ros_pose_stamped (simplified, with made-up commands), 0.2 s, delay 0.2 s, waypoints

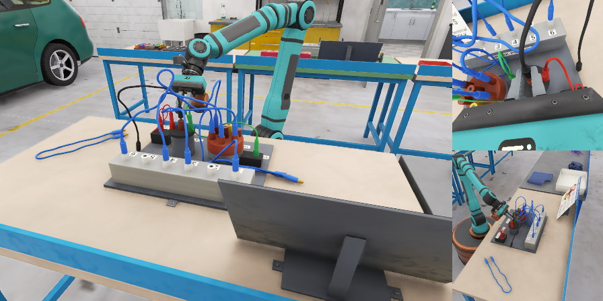R 574 -195 159, 77 6 -64, 7 -100 -1, 14. Base. Camera 1303 220 485, -81 -29 -50, -34 94 0
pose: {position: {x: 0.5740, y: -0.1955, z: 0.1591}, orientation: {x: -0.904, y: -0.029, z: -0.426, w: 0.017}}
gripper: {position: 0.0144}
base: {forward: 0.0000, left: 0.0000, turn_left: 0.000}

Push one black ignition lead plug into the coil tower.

pose: {position: {x: 0.5748, y: -0.1956, z: 0.1363}, orientation: {x: -0.906, y: -0.031, z: -0.422, w: 0.014}}
gripper: {position: 0.0000}
base: {forward: 0.0000, left: -0.0003, turn_left: 0.000}
